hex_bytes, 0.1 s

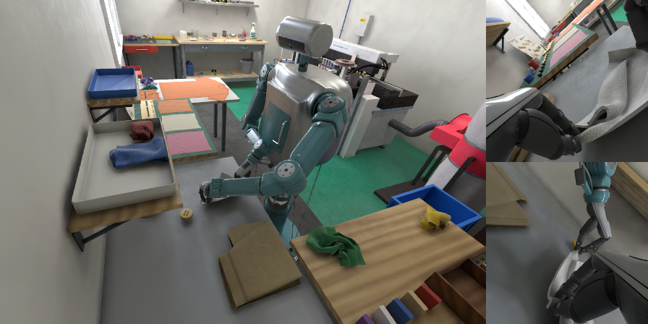R 45 792 866, -10 99 -7, -81 -12 -58, 0, tips 15 35 126, 21 50 125, 7 49 126. L -108 792 761, -7 99 10, 59 12 -80, 0, tips 15 -36 126, 22 -50 126, 2 -49 125. Base. Camera 860, 4 59 80, 100 -7 0

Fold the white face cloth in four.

78F7FC7A781C816772FFF8008008008008008008008008008158047A47E57F577AFFF800800800800800800800800800800800800
